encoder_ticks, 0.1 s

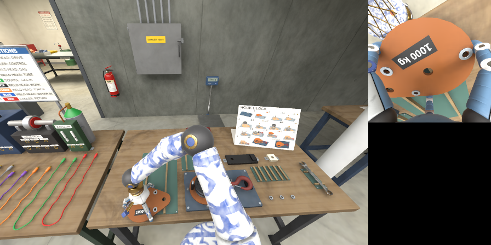R joints -18 51 47 109 -56 45 60, 333 359 -5, 4 1 -100, 80 60 4, 142, tips 0 -91 137, 77 38 140, -75 43 140. Torso joints 575. Base. Camera 28 151 742, 80 0 -60, -1 -100 0
1848,2623,2585,3287,1413,2560,2730,142,0,-91,137,77,38,140,-75,43,140,575,0,0,2048

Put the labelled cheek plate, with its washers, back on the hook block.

1862,2617,2600,3290,1429,2562,2715,142,0,16,116,14,12,20,-15,9,20,576,0,0,2048
